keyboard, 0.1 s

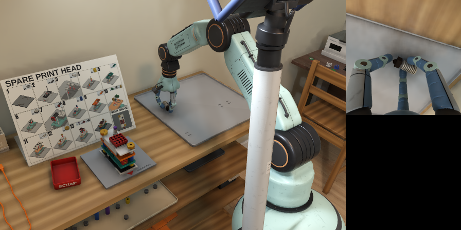R 22 794 1207, 0 100 0, -41 0 91, 34, tips 0 -35 147, 16 9 149, -18 9 149. Base. Camera 826, 3 57 82, 100 -6 0

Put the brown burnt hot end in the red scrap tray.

> r1 x15
